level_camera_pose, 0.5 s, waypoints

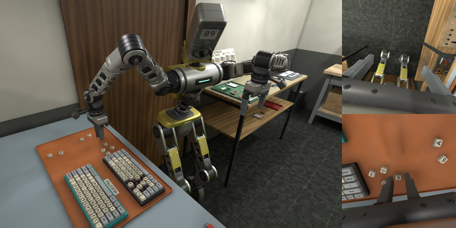R -310 558 790, 1 100 -1, -70 1 72, 25. L 359 376 768, 0 100 0, -82 0 -57, 110. Base. Camera 619, 2 47 88, 100 -4 0
R423639447501600499430501572025 L590594442500600500418500443110 B500500500

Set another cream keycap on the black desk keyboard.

R402644466500600500401500516025 L589594442500600500418500443110 B500500499
